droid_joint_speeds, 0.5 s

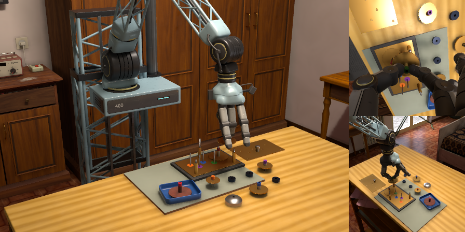R joints -3 25 13 108 -10 44 35, 677 139 129, 7 -1 -100, 97 -24 7, 5, tips 0 -16 176, 30 98 175, 0 12 178, -30 101 175. Torso joints 469. Camera 1799 -636 699, -83 43 -35, 46 89 -1

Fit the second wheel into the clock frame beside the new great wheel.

[0.08, -0.01, -0.02, 0.10, 0.01, -0.09, -0.10, 1.00, 0.000, 0.000, 0.000, 0.000, 0.000, 0.000, 0.000, 0.000, 0.000, 0.000, 0.000, 0.000, 0.000]
